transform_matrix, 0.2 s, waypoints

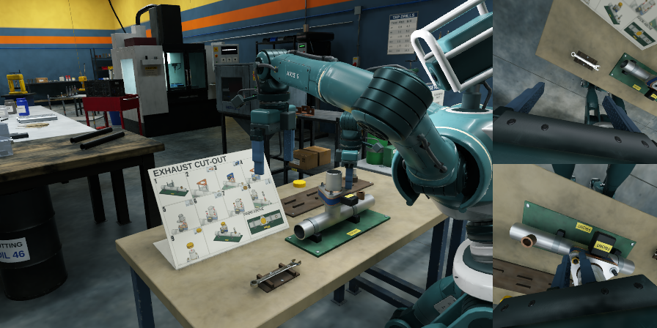R 342 -57 153, 0 1 -100, -31 95 0, 17. L 352 371 335, 0 0 -100, 0 -100 0, 110. Base. Camera -59 1002 554, 59 -76 -28, -80 -60 -4
right matrix: -0.951 -0.310 0.002 0.342 -0.310 0.951 0.006 -0.057 -0.004 0.005 -1.000 0.153; gripper: 0.017
left matrix: 1.000 0.001 0.000 0.352 0.001 -1.000 0.000 0.371 0.000 0.000 -1.000 0.335; gripper: 0.110
base: 0.000 0.000 0.000

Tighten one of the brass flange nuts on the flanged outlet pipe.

right matrix: -0.712 -0.702 -0.001 0.343 -0.702 0.712 0.006 -0.058 -0.004 0.005 -1.000 0.153
left matrix: 1.000 0.001 0.000 0.352 0.001 -1.000 0.000 0.370 0.000 0.000 -1.000 0.335
